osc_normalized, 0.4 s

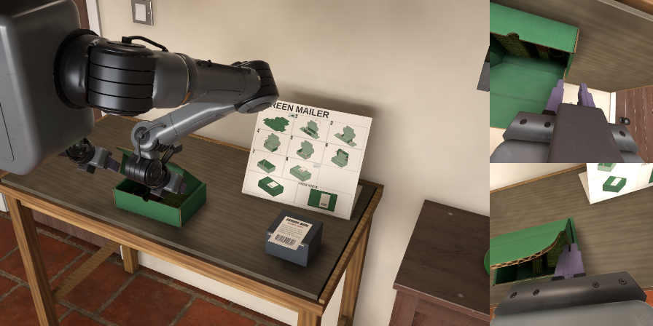R 414 -99 135, 72 -1 -69, -4 -100 -3, 2. L 397 122 153, 71 -1 -70, -3 100 -4, 30. Base. Camera -579 -740 927, 78 35 -52, 42 -91 2

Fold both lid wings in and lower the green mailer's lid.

[0.000, 0.000, 0.000, 0.000, 0.000, 0.000, 0.92, -0.029, 0.205, 0.093, -0.210, 0.169, 0.036, 0.36, 0.000, 0.000, 0.000]
